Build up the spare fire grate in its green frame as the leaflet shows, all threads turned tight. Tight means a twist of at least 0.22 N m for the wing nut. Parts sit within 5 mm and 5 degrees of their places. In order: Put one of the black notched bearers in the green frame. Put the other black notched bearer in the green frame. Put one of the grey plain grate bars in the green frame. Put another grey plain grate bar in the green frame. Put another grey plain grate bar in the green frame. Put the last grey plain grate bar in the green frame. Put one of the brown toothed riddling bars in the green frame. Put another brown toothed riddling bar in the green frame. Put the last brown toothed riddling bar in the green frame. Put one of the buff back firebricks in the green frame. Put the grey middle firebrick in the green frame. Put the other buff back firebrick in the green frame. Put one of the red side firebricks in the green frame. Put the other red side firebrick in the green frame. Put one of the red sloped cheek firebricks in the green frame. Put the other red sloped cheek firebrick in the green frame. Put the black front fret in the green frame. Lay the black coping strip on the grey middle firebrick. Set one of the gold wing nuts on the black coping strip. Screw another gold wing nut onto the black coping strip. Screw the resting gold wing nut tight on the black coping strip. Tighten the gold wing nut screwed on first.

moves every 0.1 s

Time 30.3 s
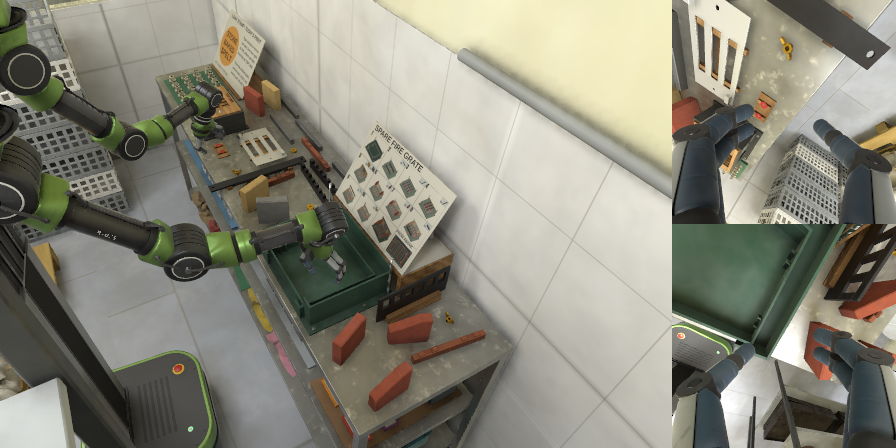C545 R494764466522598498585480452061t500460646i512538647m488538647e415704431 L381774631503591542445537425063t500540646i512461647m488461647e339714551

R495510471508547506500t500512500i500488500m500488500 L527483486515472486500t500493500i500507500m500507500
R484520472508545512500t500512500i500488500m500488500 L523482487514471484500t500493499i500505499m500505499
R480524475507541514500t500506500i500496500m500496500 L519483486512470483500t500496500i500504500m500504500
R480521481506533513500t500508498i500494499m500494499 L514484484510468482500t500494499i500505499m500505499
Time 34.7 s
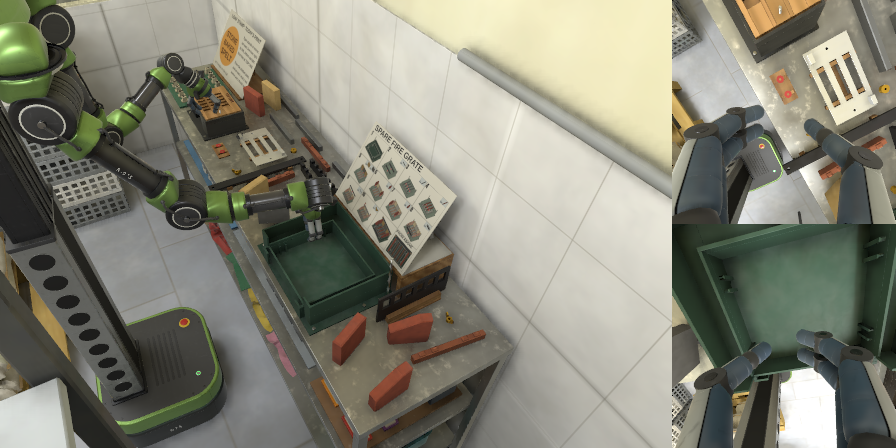C545 R480774520500600501539501408028t500477646i512522647m488522647e403712479 L373753660502596529600501493044t500531646i512470646m488470646e310727573

B524572507
B524572507
B524572507
B524571507
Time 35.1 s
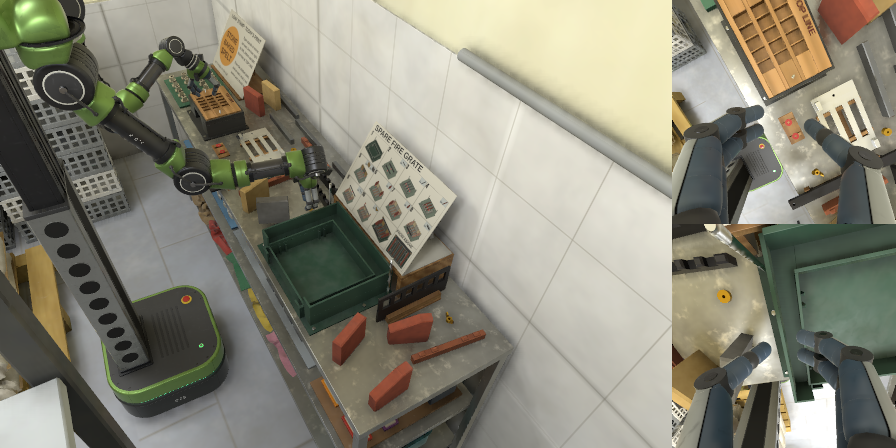C545 R475774555500600500541500409028t500477646i512522647m488522647e399712512 L366753693501596529600500495044t500531646i512470646m488470646e305727604

R499499499 B524570506
B523568506
B522565506
B521562506
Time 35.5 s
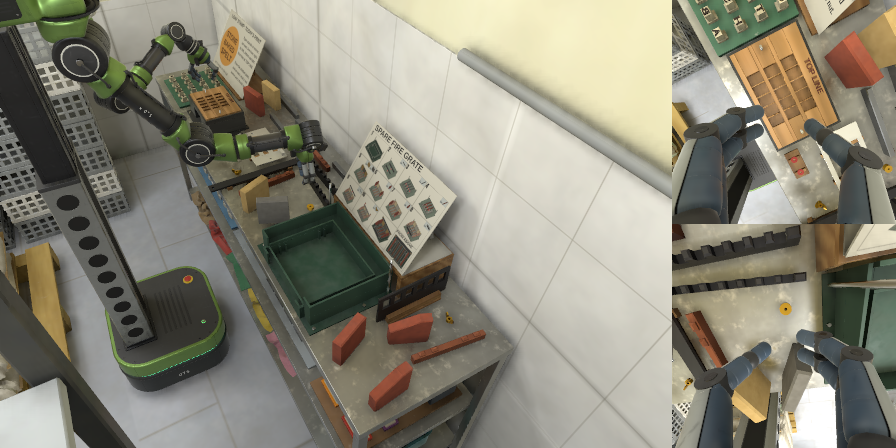C545 R471774587500600500543500410028t500477646i512522647m488522647e396712543 L359753723501596529600500497044t500531646i512470646m488470646e299727634

B519558506
B517553505
B516547505
B514541504
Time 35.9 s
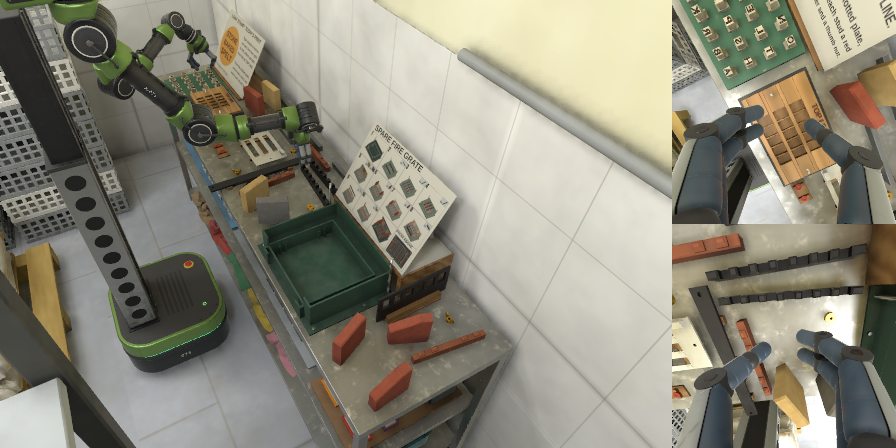C545 R467774612500600500544500410028t500477646i512522647m488522647e392712567 L353753746500596529600500498044t500531646i512470646m488470646e295727657

B512535503
B510529502
B508522502
B505515502
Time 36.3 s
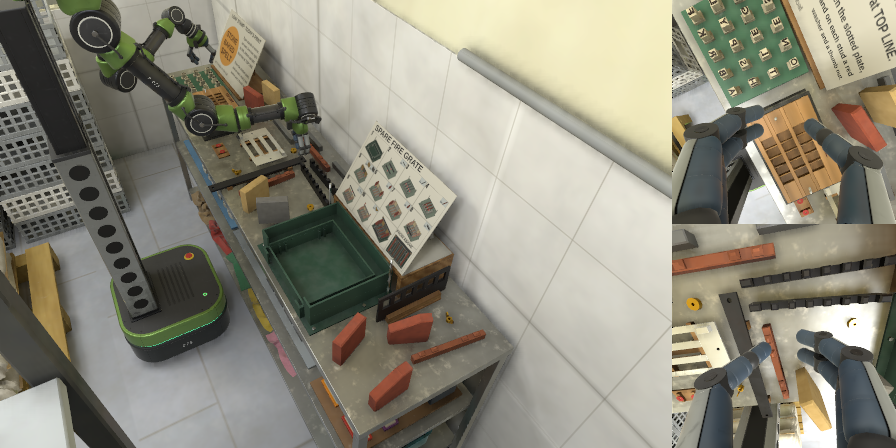C545 R465774624500600500545500410028t500477646i512522647m488522647e390712581 L351753758500596529600500499044t500531646i512470646m488470646e292727670

B502508501
hold
hold
hold
